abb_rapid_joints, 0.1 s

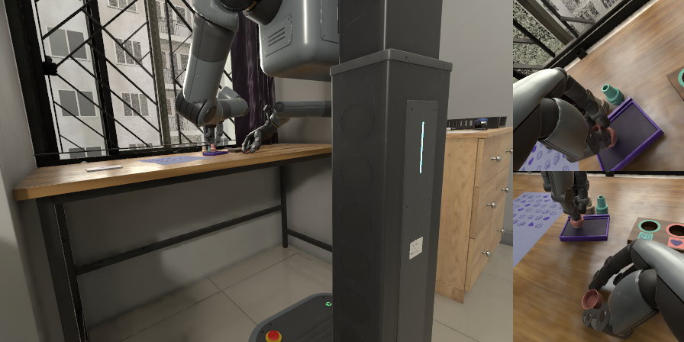R joints 19 42 -37 106 61 -49 41, 537 -62 772, -28 60 -75, 96 24 -16, 11, tips 17 28 123, 25 65 124, 6 45 63, -14 42 56. L joints 37 13 -44 82 -4 -83 66, 654 47 810, 8 6 -100, -96 -27 -9, 5, tips 17 -37 123, 24 -56 124, 6 -61 124, -14 -43 56. Torso joints 604. Base. Camera -379 471 854, 84 -52 -16, -53 -84 -5
T_ROB_R: MoveAbsJ [19.5,42.1,-37.5,105.8,60.9,-49.1,40.9], vmax, fine, tool0;
T_ROB_R: g_MoveTo 10.6;
T_ROB_R: Set_thumb [16.9,27.8,123.4];
T_ROB_R: Set_index [25.1,64.8,124.4];
T_ROB_R: Set_middle [5.6,45.0,63.3];
T_ROB_R: Set_ring [-13.5,42.5,56.2];
T_ROB_L: MoveAbsJ [37.5,12.8,-44.1,81.7,-4.0,-82.6,66.4], vmax, fine, tool0;
T_ROB_L: g_MoveTo 5.2;
T_ROB_L: Set_thumb [16.8,-36.8,122.9];
T_ROB_L: Set_index [24.3,-55.6,124.3];
T_ROB_L: Set_middle [5.6,-61.5,123.8];
T_ROB_L: Set_ring [-13.6,-43.3,56.1];
Set_torso [603.5];
Set_base [0.0,0.0,0.0];

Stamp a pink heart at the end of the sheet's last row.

T_ROB_R: MoveAbsJ [19.6,42.1,-37.5,105.7,60.7,-49.3,41.1], vmax, fine, tool0;
T_ROB_R: g_MoveTo 11.9;
T_ROB_R: Set_thumb [16.9,26.8,123.4];
T_ROB_R: Set_index [25.1,66.8,124.3];
T_ROB_R: Set_middle [5.6,45.1,63.2];
T_ROB_R: Set_ring [-13.4,42.5,56.1];
T_ROB_L: MoveAbsJ [35.7,15.1,-42.3,86.7,-3.5,-84.6,64.4], vmax, fine, tool0;
T_ROB_L: g_MoveTo 0.0;
T_ROB_L: Set_thumb [17.8,-49.8,118.9];
T_ROB_L: Set_index [24.3,-52.6,123.3];
T_ROB_L: Set_middle [5.6,-51.5,119.8];
T_ROB_L: Set_ring [-13.4,-43.4,56.1];
Set_base [0.1,0.0,0.0];
